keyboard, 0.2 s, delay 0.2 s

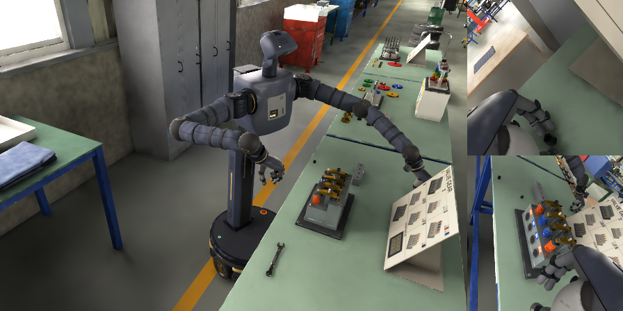R 153 735 1015, 0 100 0, 91 0 43, 24, tips 15 27 124, 23 66 126, 7 66 126, -10 40 66, -21 39 59. L 898 958 1219, 0 100 0, -79 0 61, 23, tips 15 -28 124, 24 -66 126, 6 -66 125, -10 -40 66, -22 -39 59. Base. Camera 1823, 1 53 85, 100 -3 0

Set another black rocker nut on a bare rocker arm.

R> x1 L> x16 thumb 0 -3 0 index 0 4 0 middle 0 4 0
